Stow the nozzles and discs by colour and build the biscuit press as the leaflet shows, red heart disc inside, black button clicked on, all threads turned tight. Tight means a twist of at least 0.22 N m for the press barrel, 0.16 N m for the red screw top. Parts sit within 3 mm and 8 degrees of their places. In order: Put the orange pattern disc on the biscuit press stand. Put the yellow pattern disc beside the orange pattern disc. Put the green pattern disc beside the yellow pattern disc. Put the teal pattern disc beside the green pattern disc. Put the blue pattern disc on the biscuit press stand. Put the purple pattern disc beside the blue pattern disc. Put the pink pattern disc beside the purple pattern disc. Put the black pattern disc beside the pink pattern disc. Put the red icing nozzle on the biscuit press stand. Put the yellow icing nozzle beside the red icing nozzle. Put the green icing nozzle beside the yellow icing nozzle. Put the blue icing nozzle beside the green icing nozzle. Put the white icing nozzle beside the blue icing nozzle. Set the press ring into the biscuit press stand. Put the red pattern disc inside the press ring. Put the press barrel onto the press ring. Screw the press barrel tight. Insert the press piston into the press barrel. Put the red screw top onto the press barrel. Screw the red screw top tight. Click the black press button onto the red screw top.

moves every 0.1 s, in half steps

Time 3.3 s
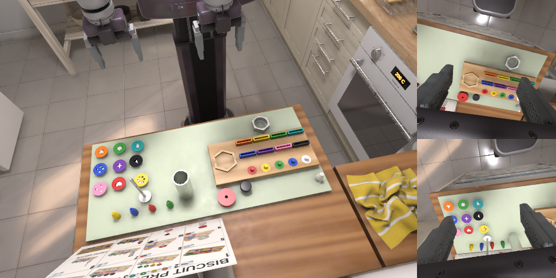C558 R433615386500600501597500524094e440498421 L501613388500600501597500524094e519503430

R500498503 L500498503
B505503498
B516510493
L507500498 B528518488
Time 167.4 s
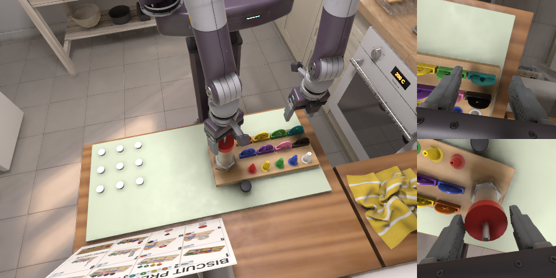C558 R501657342499600500422500437066e486541375 L562667373498599513598500518069e560545391

R500498503498492499500
R500498503498454499500
R499498502500414500500
R499498502499396502500
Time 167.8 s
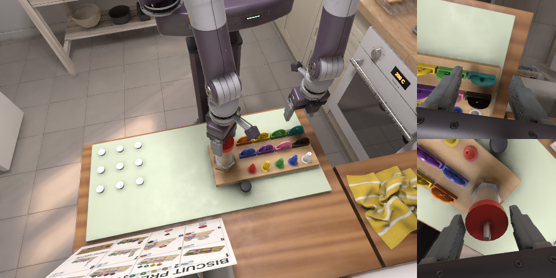C558 R501657342500600500448500415066e486540376 L562667373498599513598500518069e560545391

R499498502499392502500
R499498502500390500500
R499498502500392500500
R500498503500392500500
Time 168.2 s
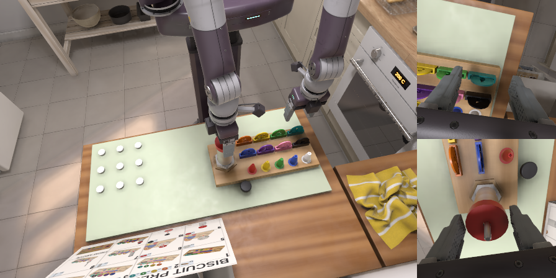C558 R501657342500600499537499407066e486540376 L562667373498599513598500518069e560545391

R500498503500392500500
R499498502500392500500
R499498502499392502500
R499498502499392502500
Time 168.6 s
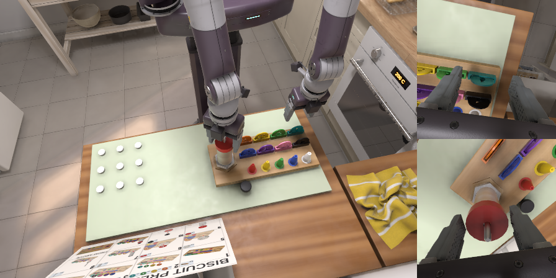C558 R501657342500600500593499464066e485540376 L562667373498599513598500518069e560545391

R500498503500392500500
R499500502500392500500
R499500502499392502500
R497498503499394502500
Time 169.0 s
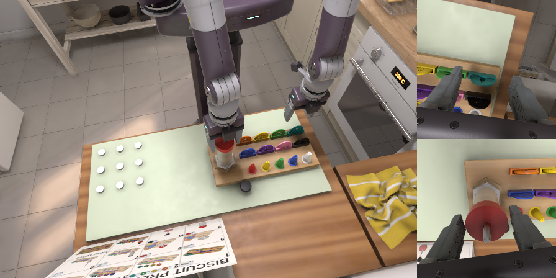C558 R501657342501600500590500543066e485540376 L562667373498599513598500518069e560545391

R499498504500392500500
R500498503502392501500
R499498502499392502500
R499498502499392502500
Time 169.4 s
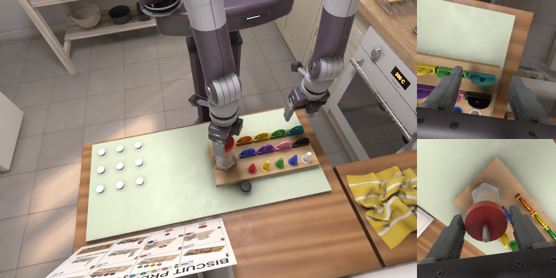C558 R501657342500600500530499595066e486541376 L562667373498599513598500518069e560545391

R499498502499392502500
R499498502500392500500
R499498502500392500500
R499500502500392500500
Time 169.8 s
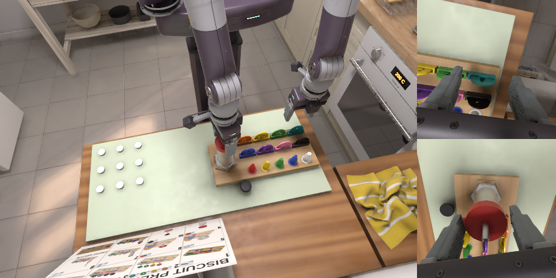C558 R501657342500600501450499587066e486541376 L562667373498599513598500518069e560545391

R500500503500392500500
R500498503498392499500
R499498502497392500500
R499498502499392502500
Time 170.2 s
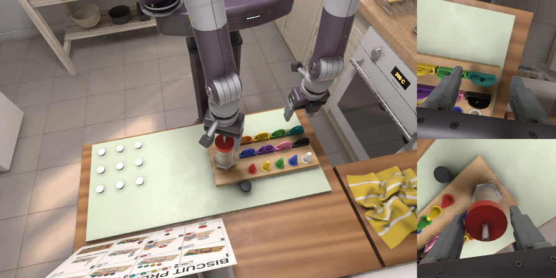C558 R501657342499600500403499523066e486541376 L562667373498599513598500518069e560545391

R499498502500400500500
R499498502500438500500
hold
hold
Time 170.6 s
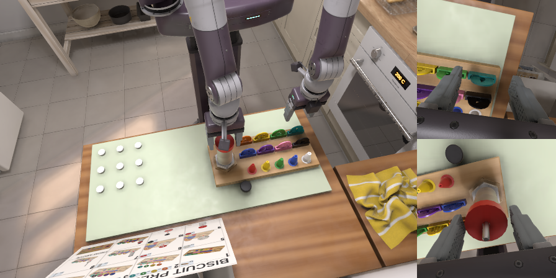C558 R501657342499600500401499485066e486541376 L562667373498599513598500518069e560545391

R499498502500500500485
hold
hold
hold
R499498502500508500496
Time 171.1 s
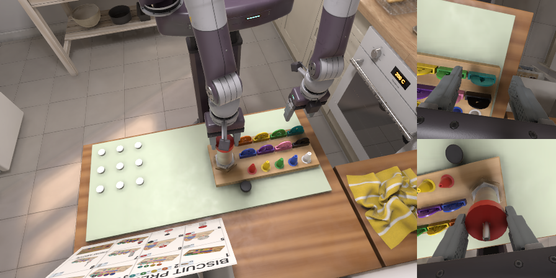C558 R501657342499600500401499485055e486541376 L563667373498599513598500518069e560545391

R499500502500544500500
R497500503498584499500
R497500503498602499500
R499500502500604500500
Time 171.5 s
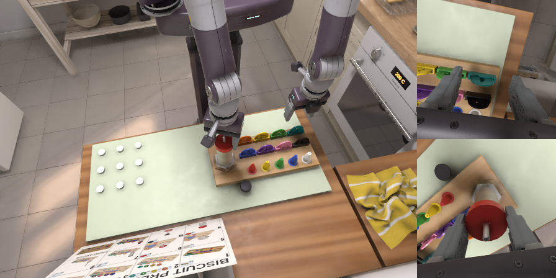C558 R501657342500600500407500537055e486540376 L563667373498599513598500518069e560545391

R500500503500604500500
R500500503500604500500
R499500502501604498500
R499500502501604498500
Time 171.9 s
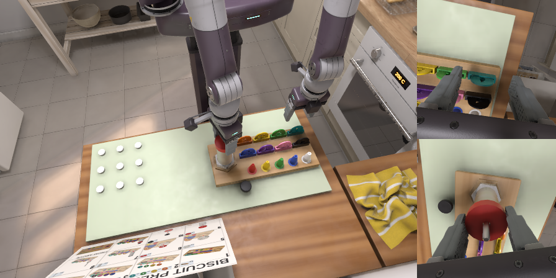C558 R501657342499600500461499592055e486541376 L563667373498599513598500518069e560545391

R497500503501606498500
R497500503500606500500
R499500502500604500500
R500500503500604500500
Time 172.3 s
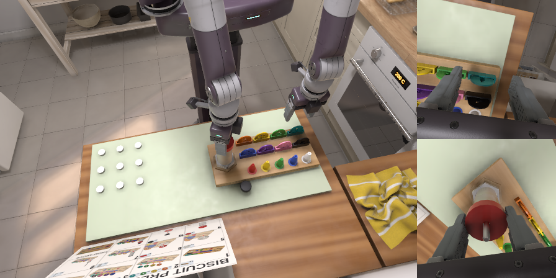C558 R501657342500600501538499593055e486541376 L563667373498599513598500518069e560545391

R499500502500604500500
R499500502498604499500
R499500502498604499500
R497500503500604500500
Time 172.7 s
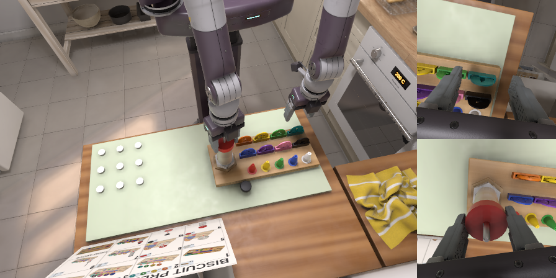C558 R501657342500600500593500538055e486541376 L562667373498599513598500518069e560545391

R497500503501604498500
R497500503501606498500
R500500503500604500500
R500500503500600500500
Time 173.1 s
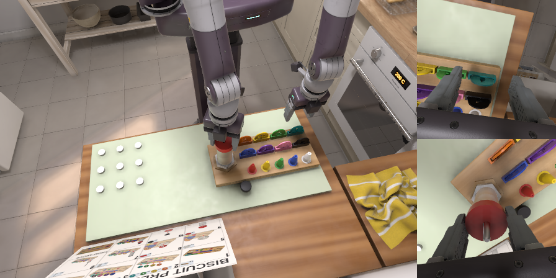C558 R501657342500600500592500460055e486541376 L562667373498599513598500518069e560545391

R499500504500580500500
R497500503500558500500
R499500502500548500500
R499500502501546498500
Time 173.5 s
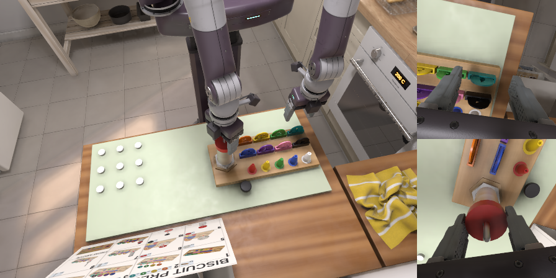C558 R501657342500600500561500421055e486541376 L562667373498599513598500518069e560545391

R500500503500546500500
R500500503500546500500
R499500504498546499500
R497500503498544499500
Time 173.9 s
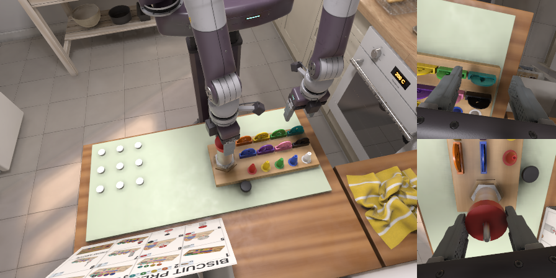C558 R501657342500600499531499405055e486541376 L562667373498599513598500518069e560545391

R499498502500494500500
hold
hold
hold
hold
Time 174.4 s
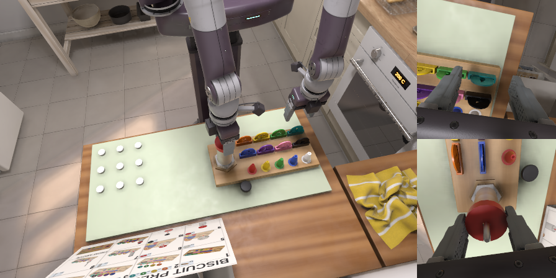C558 R501657342500600499532499405055e486541376 L562667373498599513598500518069e560545391

R500498503500510500500
R500500503500522500500
R499500502500526500500
R499500502500526500500
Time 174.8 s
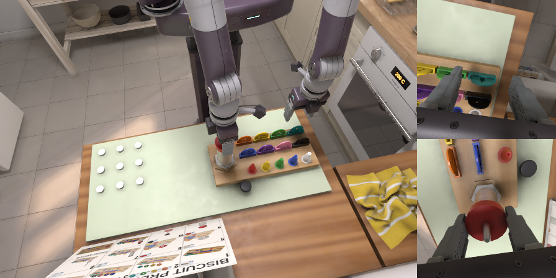C558 R501658342500600500521500402055e486541376 L562667373498599513598500518069e560545391

R499498502500518500500
hold
hold
R499498502500502500515
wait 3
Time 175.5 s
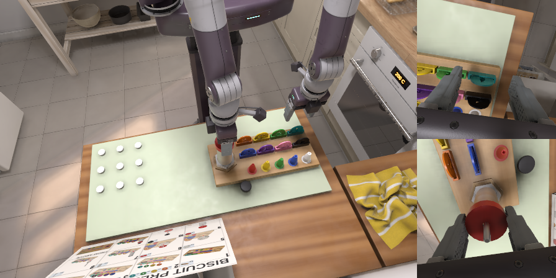C558 R501658342500600500514500401055e486541376 L562667373498599513598500518069e560545391

hold
hold
hold
hold
R500496503
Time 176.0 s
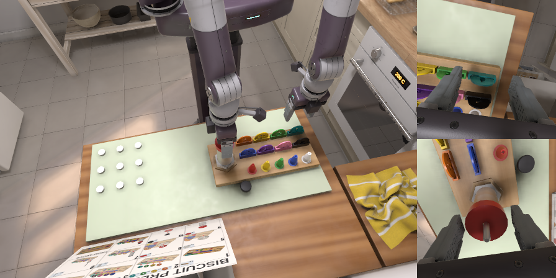C558 R501657342500600500513500401070e486541376 L562667373498599513598500518069e560545391

R500480503
R497460503
R497440503
R500430500
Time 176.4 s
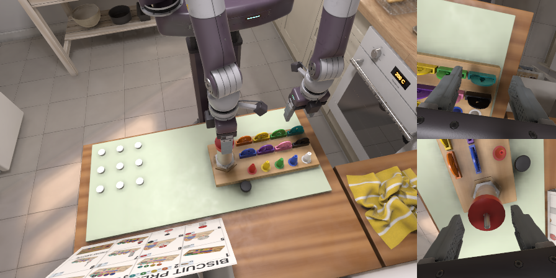C558 R501652342500600500513500401070e484535379 L562667373498599513598500518069e560545391

R505430494500496500500
R514438483500490500500
R527464465502470501500
R537490448502448501482
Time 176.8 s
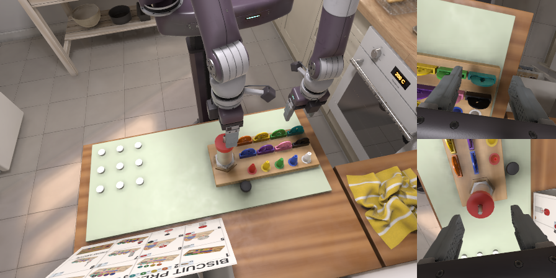C558 R504638338500600500524500403070e484530381 L562667373498599513598500518069e560545391

R543510437500436500500
R546522437498432499500
R543538444498432499500
R533554455498430499500
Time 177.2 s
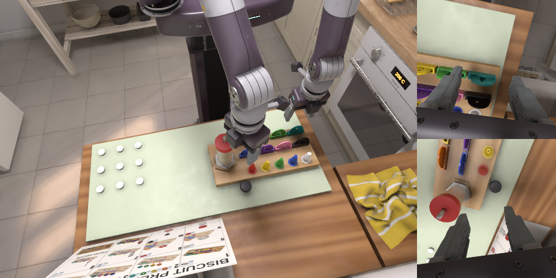C558 R514643324500600500567501426052e489542373 L563667373498599513598500518069e560545391

R519570474498430499500
R508580491497430500500
R501584498497432500500
R499584502498432499500
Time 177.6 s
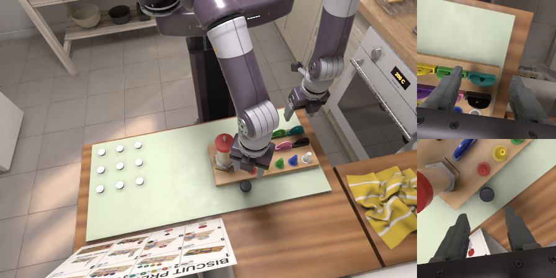C558 R517659320499600500595501470052e493557368 L562667373498599513598500518069e560545391

R497582503498434499500
R499576502498438499500
R499556502498454499500
R499536502497472500500
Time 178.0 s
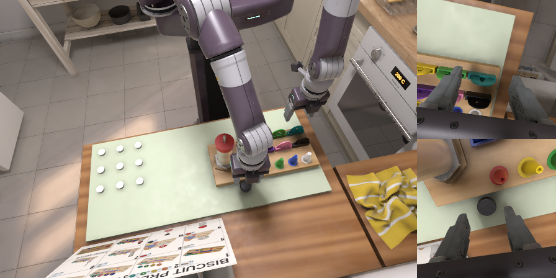C558 R517674320500600501599500510052e493570366 L562667373498599513598500518069e560545391

R497516503497486500500
R497504503
hold
hold
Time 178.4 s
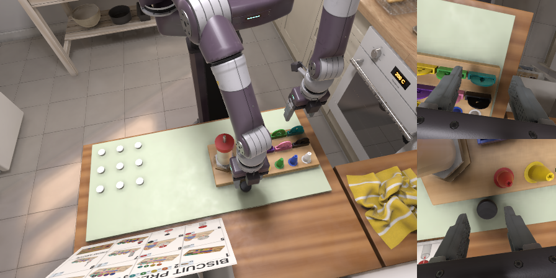C558 R517677320500600500598500519052e494572366 L562667373498599513598500518069e560545391

R499510502
R500524500
R500536500
R500542500
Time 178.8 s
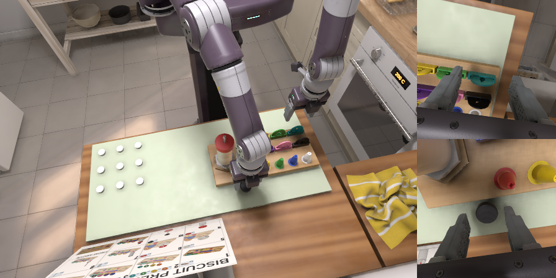C558 R517682320499600500598501519052e494577365 L563667373498599513598500518069e560545391

R499536502
R499524502498500499475
R499510502
hold
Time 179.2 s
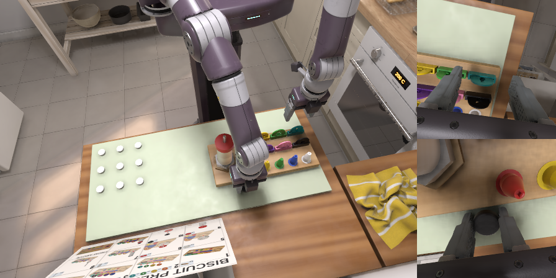C558 R517688320500600500598500519035e494583366 L562667373498599513598500518069e560545391

R500498503500500500500
R500494503
R499478502
R499460502
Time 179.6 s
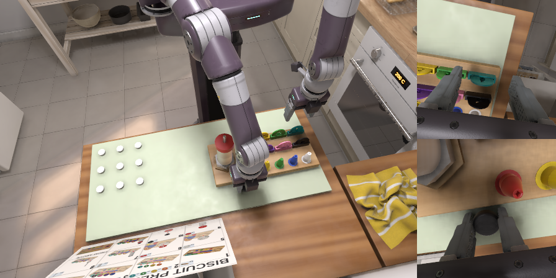C558 R517688320500600500598500519034e494581365 L563667373498599513598500518069e560545391

R499444502
R499432504
R497424503
R497424503
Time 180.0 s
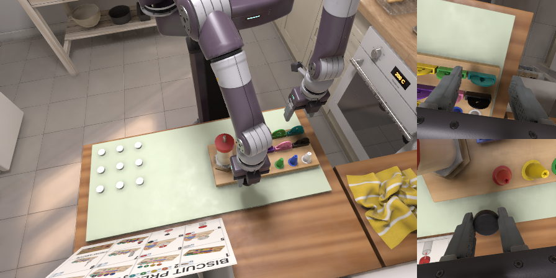C558 R517673320500600499598500519034e493568366 L562667373498599513598500518069e560545391

R499426502
R499424502
R497424503
R499424504
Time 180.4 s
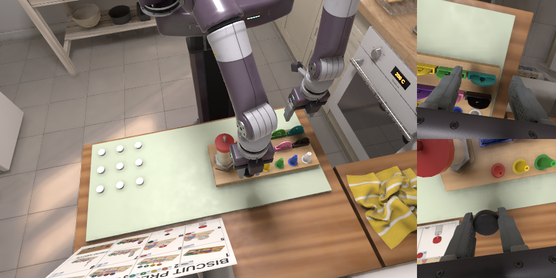C558 R517657320500600499598500519034e492555368 L563667373498599513598500518069e560545391

R498426506
R491428513
R473438538
R454452563
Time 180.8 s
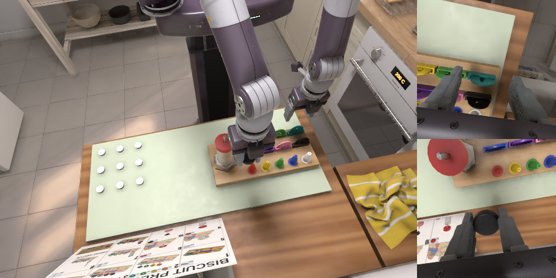C558 R514642323500600499598500519034e489542373 L563667373498599513598500518069e560545391

R440470583
R436488590
R450504571
R469512542
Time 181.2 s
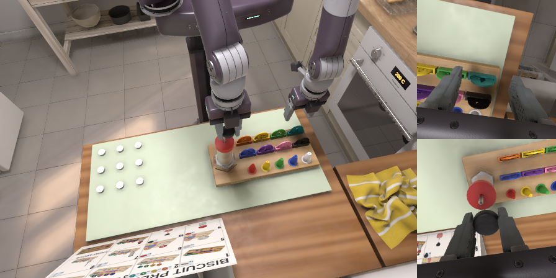C558 R504639339500600499598500519034e483529382 L562667373498599513598500518069e560545391

R487510518
hold
hold
hold
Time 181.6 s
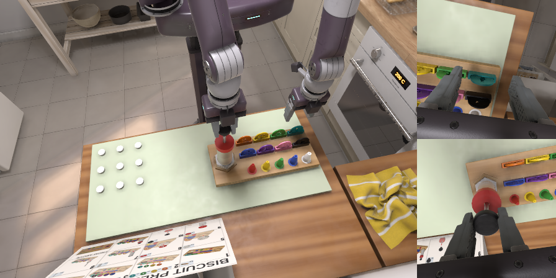C558 R501641342500600500598500519034e483529382 L563667373498599513598500518069e560545391

hold
hold
R499500502
R500506503
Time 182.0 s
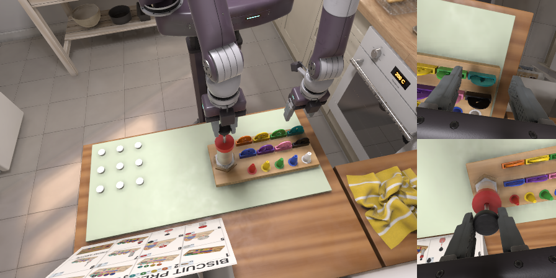C558 R501641342500600500598500519034e483529382 L562667373498599513598500518069e560545391

R500510503
R499510504
R497508503
R499508502
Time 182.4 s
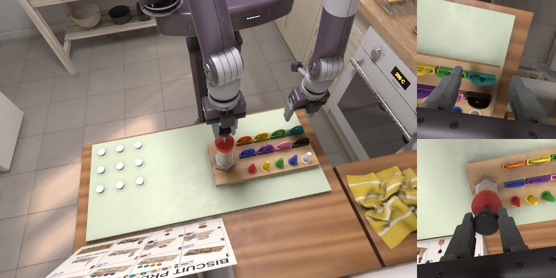C558 R501643342500600500598500519034e483531381 L562667373498599513598500518069e560545391

R499510502
R500510503
R500510503
R499510502
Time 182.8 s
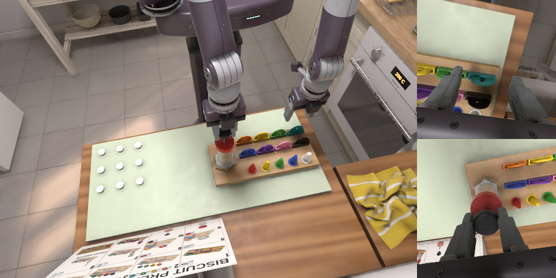C558 R501645342500600500598500519034e484532380 L562667373498599513598500518069e560545391

R499510502
R499510502
R499510504
R499514504
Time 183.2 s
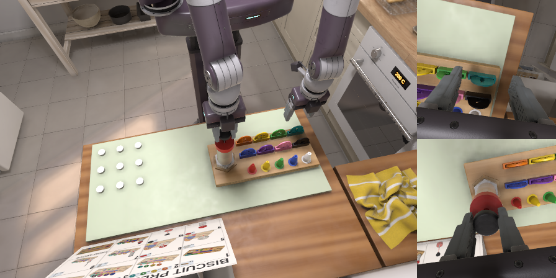C558 R501647342500600499598500519034e484533380 L562667373498599513598500518069e560545391

R499514504
hold
hold
R498510506
R498504506
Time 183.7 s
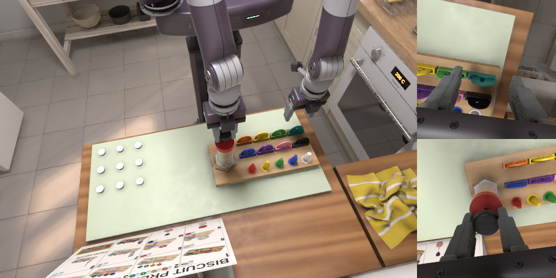C558 R501647342500600499598500519034e484533380 L562667373498599513598500518069e560545391

R498500506
R498496506
hold
hold
R499496502500500500520
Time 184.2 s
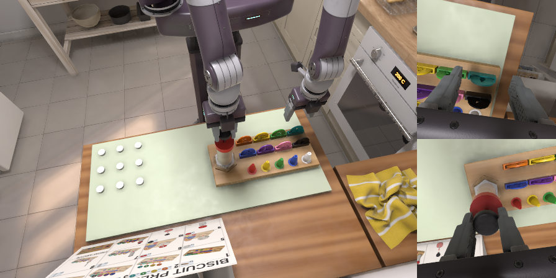C558 R501647342500600500598500519034e484533380 L562667373498599513598500518069e560545391

hold
R499498502
hold
hold
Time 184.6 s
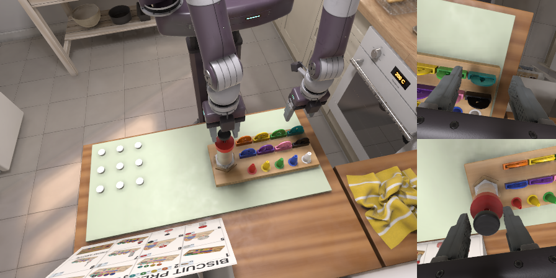C558 R501647342500600500598500519055e484533380 L562667373498599513598500518069e560545391

hold
R500498503
R500484503
R499462502
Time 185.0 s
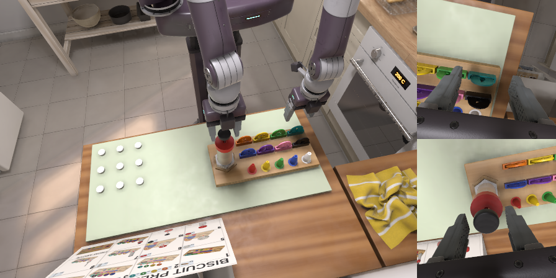C558 R501644342500600500598500519054e484532381 L562667373498599513598500518069e560545391

R489428504503500500500
R476398506504500501500
R441420505504500501500
R400468503506500502500
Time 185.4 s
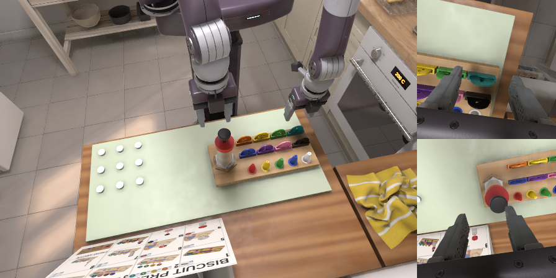C558 R492628343500600502598500519054e477521387 L563667373498599513598500518069e560545391

R377514505507500501500
R373542504506500502500
R375556504505500504500
R379560507505500504500
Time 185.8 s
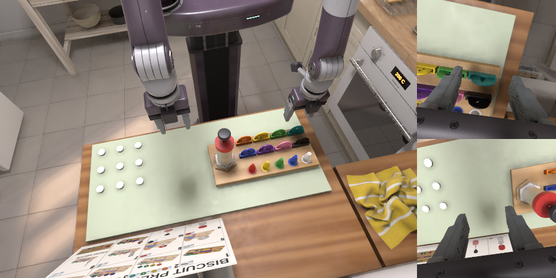C558 R469636343500600506598499520054e464523383 L562667373498599513598500518069e560545391

R379562507503500503500
R380566508503500503500
R383568508505500504500
R384570506505500504500
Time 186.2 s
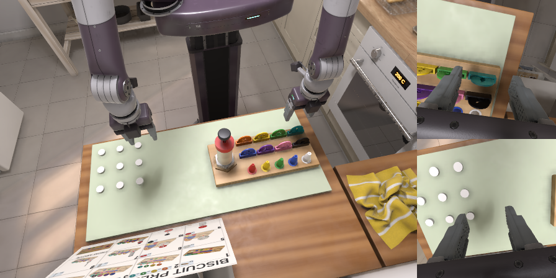C558 R441652344499599510598499520054e450533375 L562667373498599513598500518069e560545391

R387572506505502504500
R390570506
R410556507502500504500
R437538506
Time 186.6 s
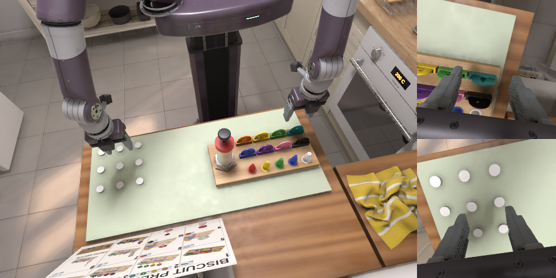C558 R420665345499599513598499519054e435547371 L562667373498599513598500518069e560545391

R466520505
hold
R500500503
hold
